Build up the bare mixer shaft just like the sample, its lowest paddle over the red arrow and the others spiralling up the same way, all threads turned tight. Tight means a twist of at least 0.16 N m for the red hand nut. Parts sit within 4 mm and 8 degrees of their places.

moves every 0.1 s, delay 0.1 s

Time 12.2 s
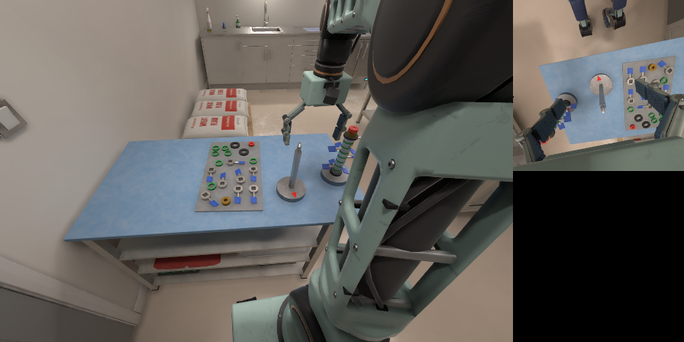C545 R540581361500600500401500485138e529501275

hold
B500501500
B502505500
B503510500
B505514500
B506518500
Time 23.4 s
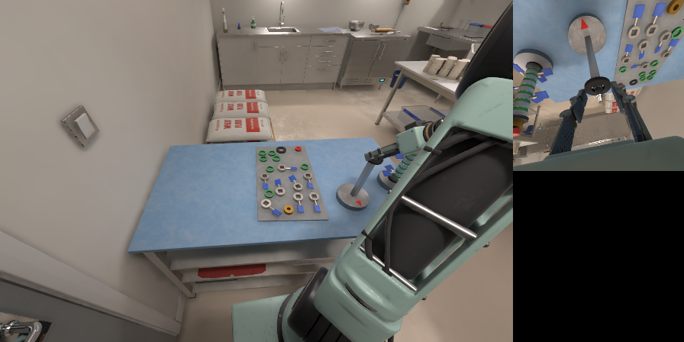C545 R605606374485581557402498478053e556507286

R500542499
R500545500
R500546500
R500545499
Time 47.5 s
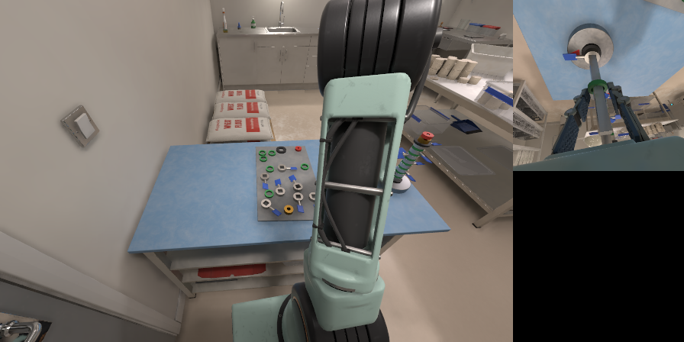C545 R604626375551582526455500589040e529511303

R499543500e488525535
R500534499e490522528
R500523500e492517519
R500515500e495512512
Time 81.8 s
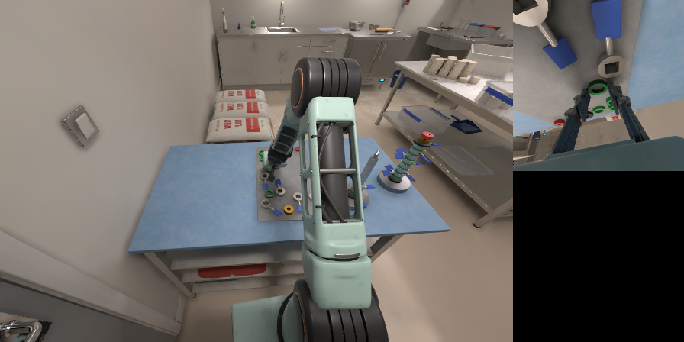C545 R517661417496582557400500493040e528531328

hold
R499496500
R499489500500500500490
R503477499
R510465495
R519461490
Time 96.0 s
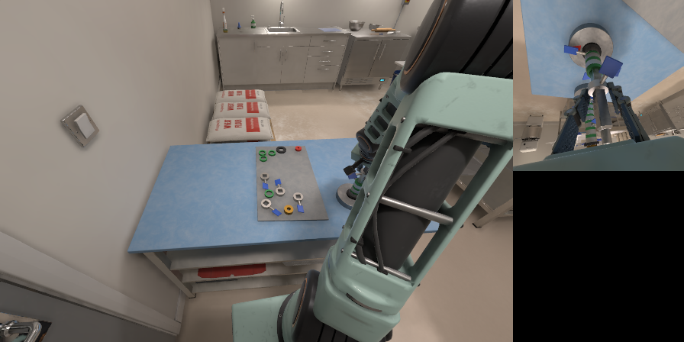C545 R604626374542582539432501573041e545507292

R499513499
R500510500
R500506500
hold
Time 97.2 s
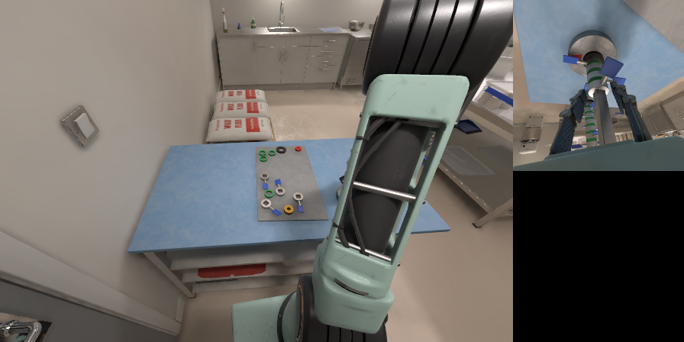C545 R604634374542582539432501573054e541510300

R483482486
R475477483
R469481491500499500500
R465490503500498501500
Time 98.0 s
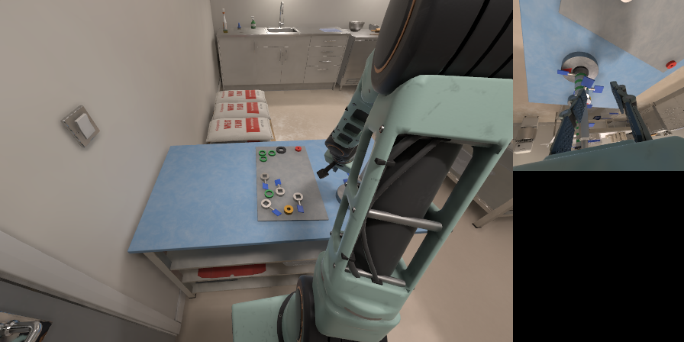C545 R580625375540582541428500570054e535505288

R460513530500497500500
R459514531501496500500
R460514530501496501500
R461513530500496501500
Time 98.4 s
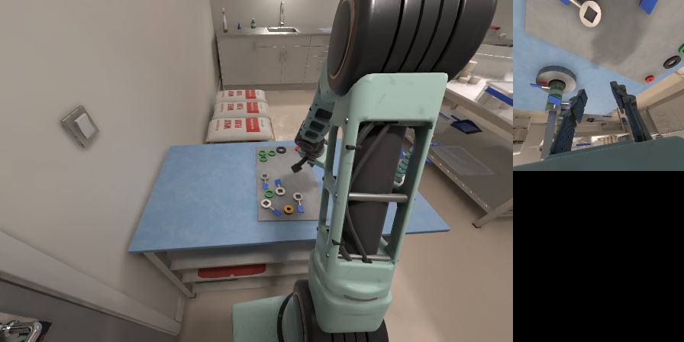C545 R564630386539582542426501567054e530509299

R461513531500496500500
R459514531501496500500
R460513530501496500500
R459513531501496500500
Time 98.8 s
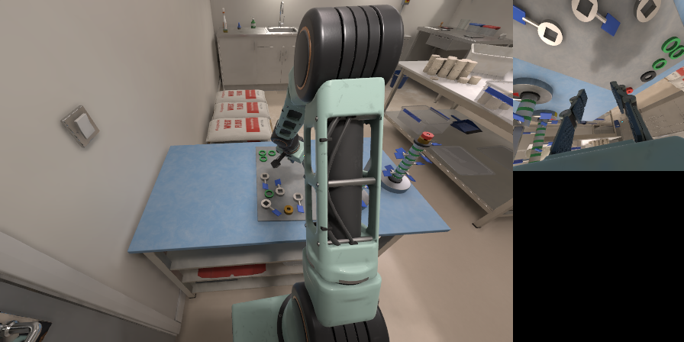C545 R544637401536582544422501562054e524516310

R460513531500496500500e490521523
R459514531500496500500e491522523
R461513530501496501500
R460513530501496501500
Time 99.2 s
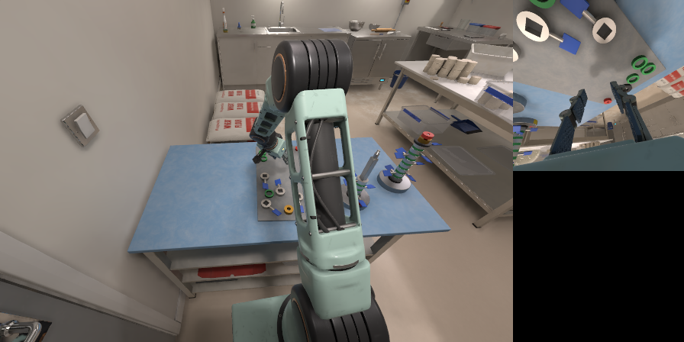C545 R526643414534582546419501558054e519525321

R462513530501496500500
R464512527501496500500
R474508520
R485505512501498500500
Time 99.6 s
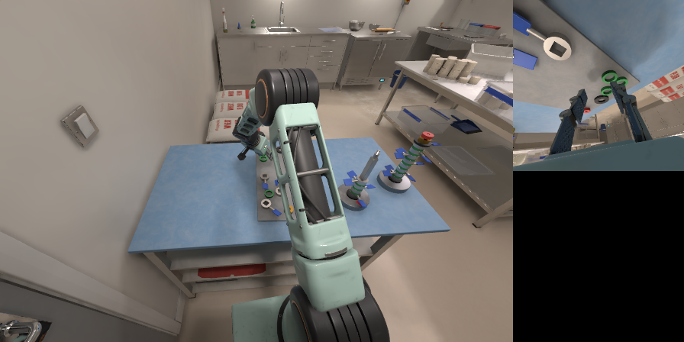C545 R511648426531582548416501554054e513537330

R493502506
hold
hold
hold
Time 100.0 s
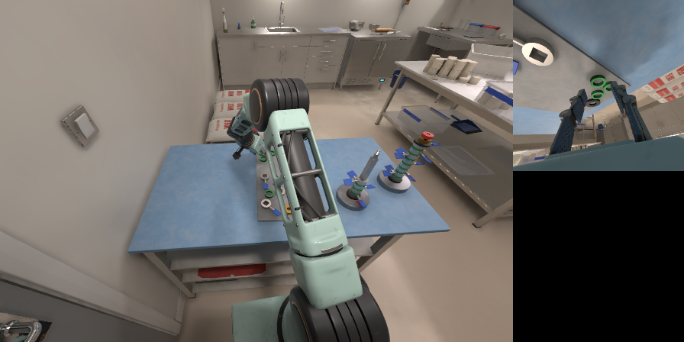C545 R505650430530582549415501552054e511540332

hold
R502504502
R503508505
R505514509
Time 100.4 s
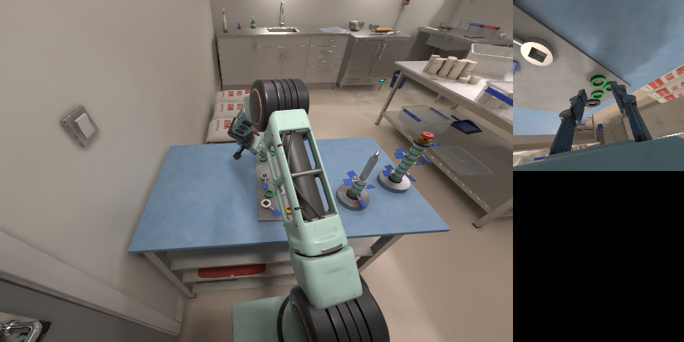C545 R506651431530582549415500552054e511540332

R507517511
R507515510500500501500
R505511508
R503509506
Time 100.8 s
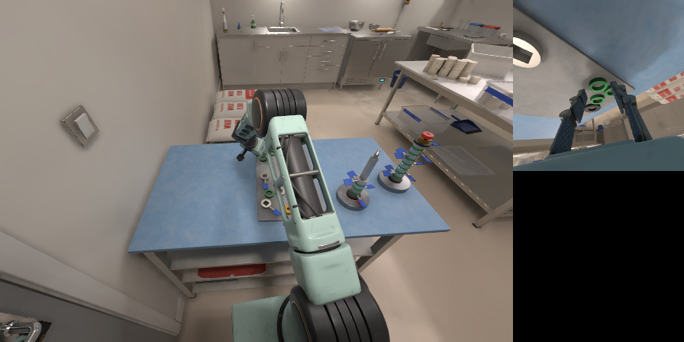C545 R508658435530582549415500552054e511546336

R502507504
R501504502
hold
hold
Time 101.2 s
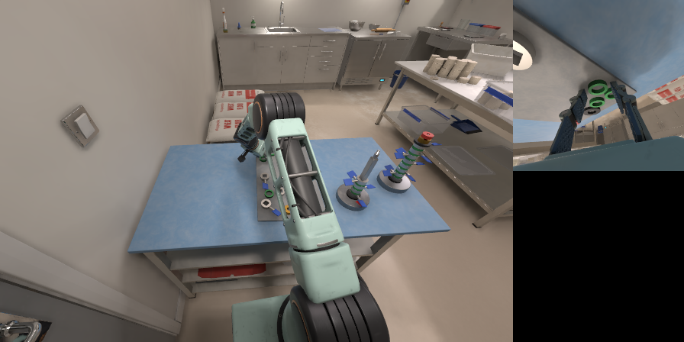C545 R509660437530582549415500552054e512549338

R500499500500500500480
hold
hold
hold
R500499500
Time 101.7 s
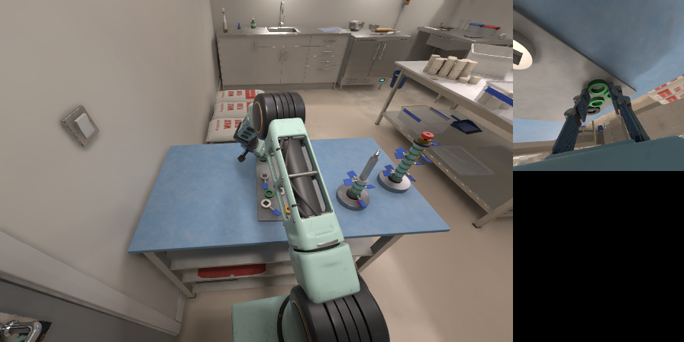C545 R509660437530582549415500552040e512549338

R500493500
R501483499
R506469496500501500490
R513459492500503500500e513473486
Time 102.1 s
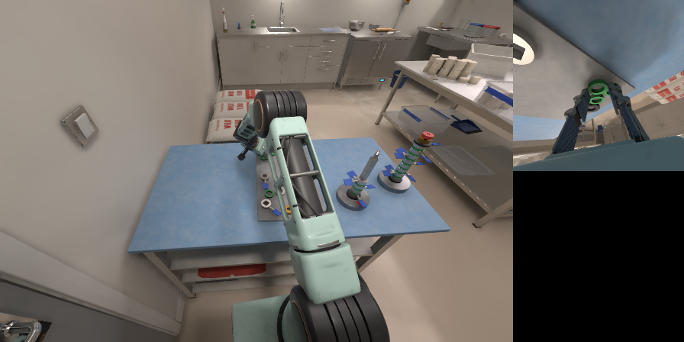C545 R509658437530582549415500552040e512547336

R522458485499506500500e516470483
R531461480499508500500e516470480
R534464477499509500500e515471478
R535464477500510499500e514473478
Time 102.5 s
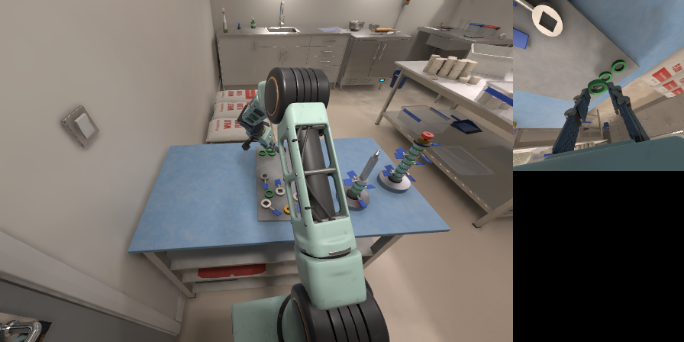C545 R518639431533582547419499558040e518533329

R535466477500510499500
R537468476499509500500
R539470475499509500500
R541471474499510500500
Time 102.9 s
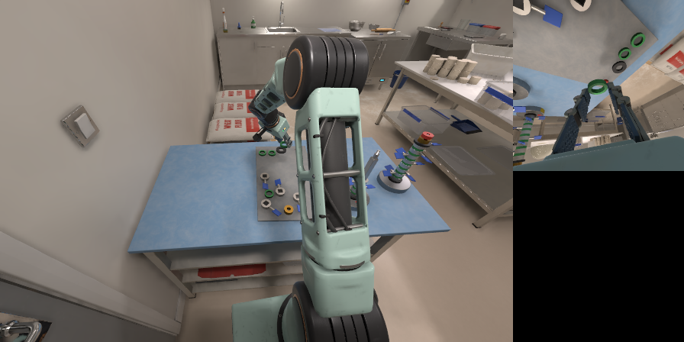C545 R534624420539582542428499569040e525522318

R541475473499510500500
R542478472499509499500
R543479472499509499500
R543480472500510500500
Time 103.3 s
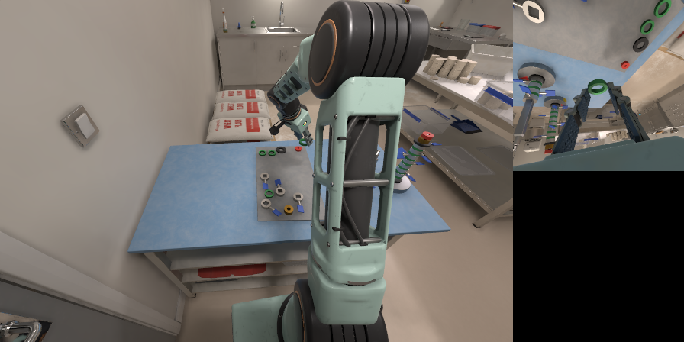C545 R552612409545582536438500578040e530513307

R544480471500510500500
R543481472499509500500
R543481473499509500500
R543481473500509500500
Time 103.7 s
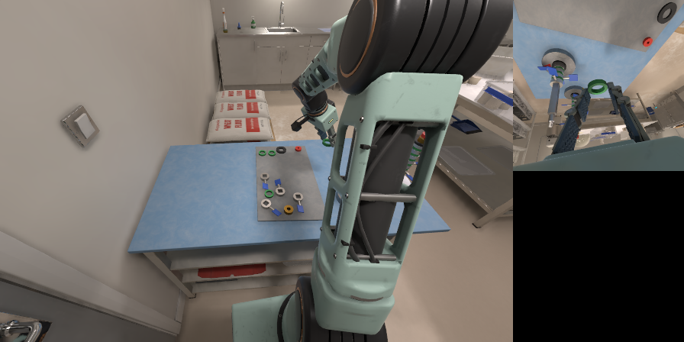C545 R569605398548582530448499585040e534508297

R543481472500509499500
R542481472499509499500
R542481473499509500500
R538482476500508500500
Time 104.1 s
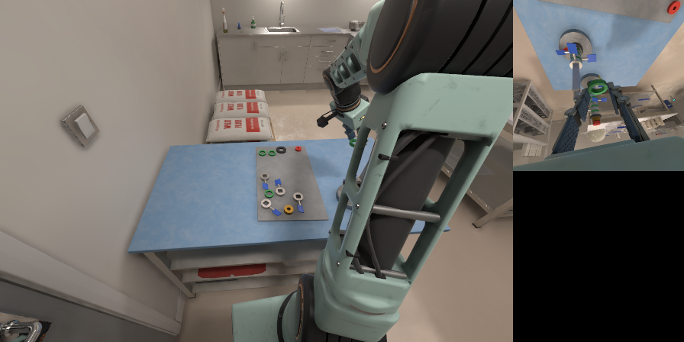C545 R588596385552582523460500592040e537505289

R529487481500506499500
R518492488500504499500
R508496495
hold
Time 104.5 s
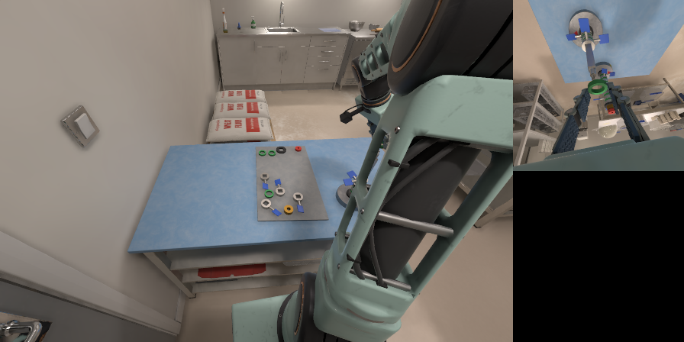C545 R603589375554582517470500595040e538504285

R500500500
hold
R500501500
R499505500
R499510500
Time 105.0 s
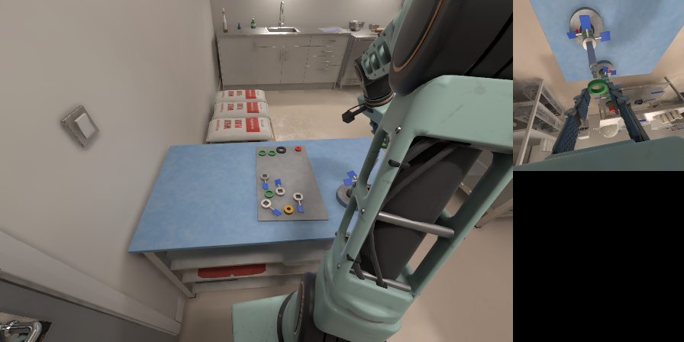C545 R604589375555582517470500596040e538504285

R500513500
R500515500
R500515499
R500515499
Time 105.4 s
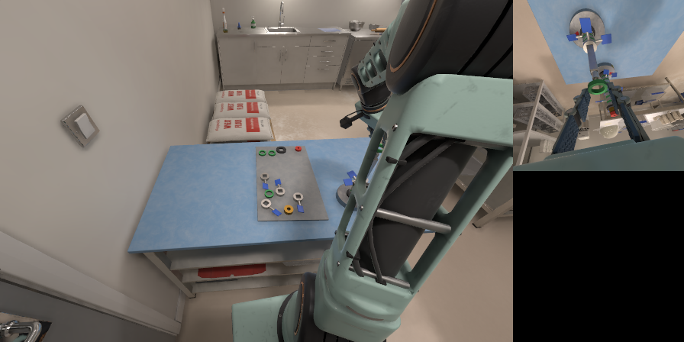C545 R604594375555582517470500596040e539504286

R500515500
R500515500
R500516499
R499517500
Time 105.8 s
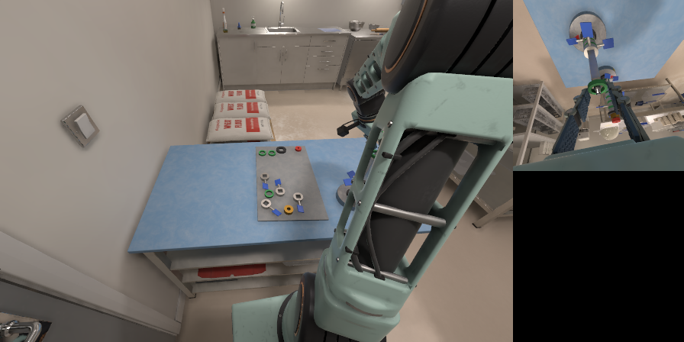C545 R604601375555582517471500596040e539505289

R499524500
R500533500e506507515
R500540500e507509519
R500543499
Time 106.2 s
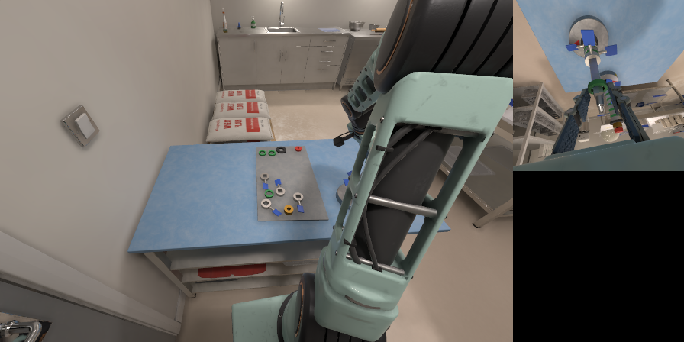C545 R604612375555582517471500596040e540507294

R499535500
R499524500
R500515499500500501500
R500511500
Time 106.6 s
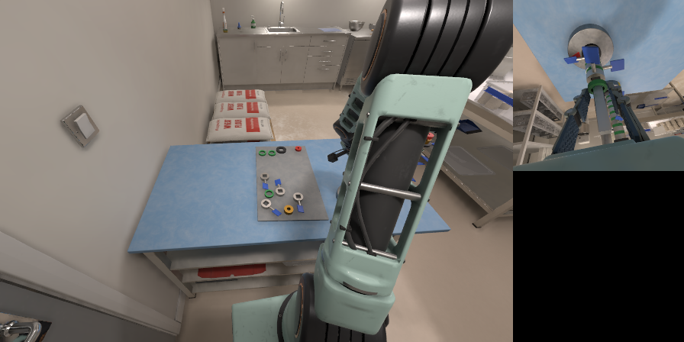C545 R604627375555582517471500596040e541511302

R500506500
hold
hold
R500501500500500500513
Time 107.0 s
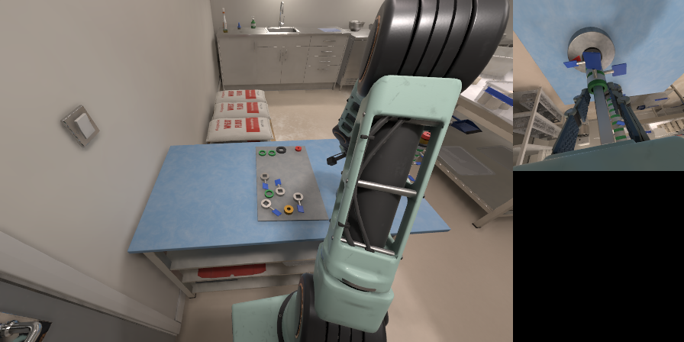C545 R604630375554582517470500596040e542512304

hold
R500500500
hold
R499498500
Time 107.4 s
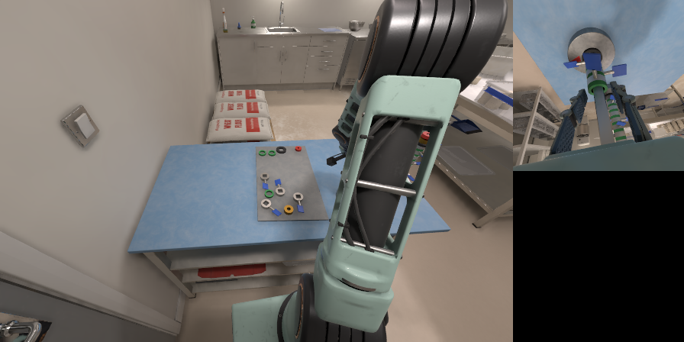C545 R603630375554582517470500596053e542512304

R495495498
R489490496
R478483494
R468479494499499500500
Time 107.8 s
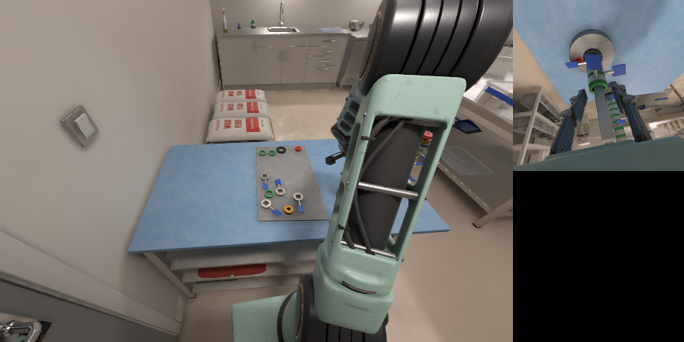C545 R601628374554582517470500596053e540511301

R460486500499497501500
R456499506499495502500
R454510512499493502500
R453515515499492502500
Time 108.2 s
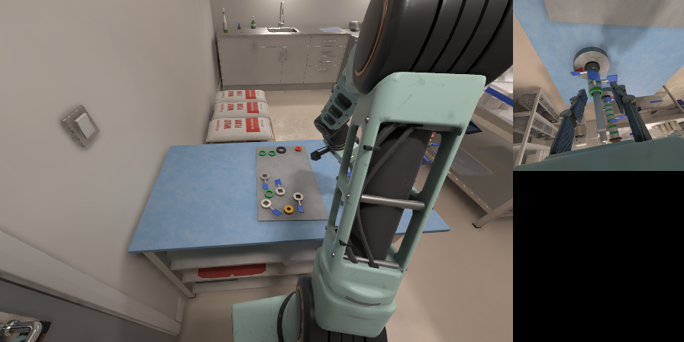C545 R587622373553583518467500595053e535507295

R452518516498491503500
R452518517498491503500
R453516517499491503500
R452517516499491503500e493508514
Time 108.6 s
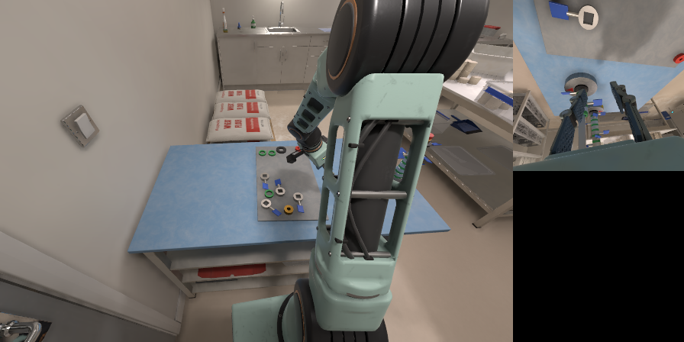C545 R564629380547585523454501589053e530510300

R453517515499491503500e494509515
R453516516499491503500
R452516516498491503500
R451517517498491503500
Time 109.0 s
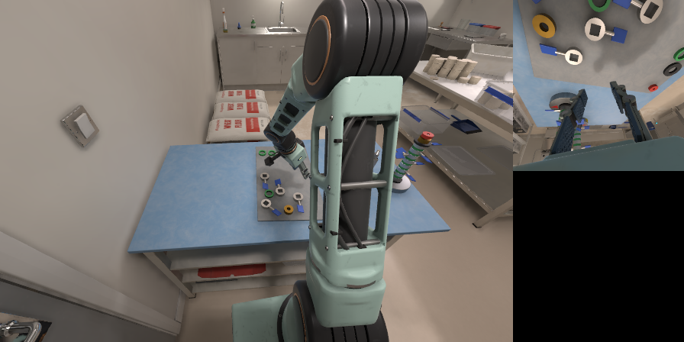C545 R543637387540587528443501582053e526514307

R452518517499490503500
R453517516499491502500
R455515515499491502500
R457515514498492502500
